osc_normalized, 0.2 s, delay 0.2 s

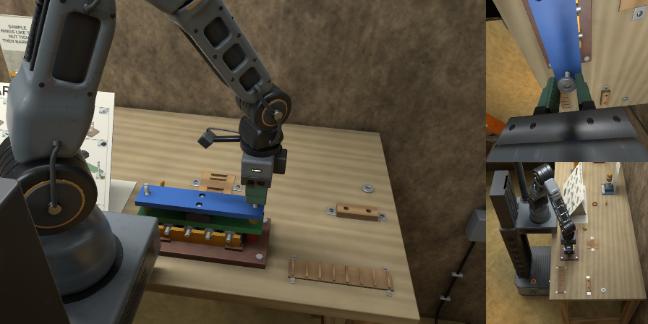R 263 -272 995, 0 0 -100, 100 -1 0, 29. Base. Camera -349 -308 1522, 80 8 -60, 13 -99 3

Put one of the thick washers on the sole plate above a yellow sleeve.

[0.001, 0.002, -0.030, 0.000, 0.000, 0.000, 0.58, 0.000, 0.000, 0.000]
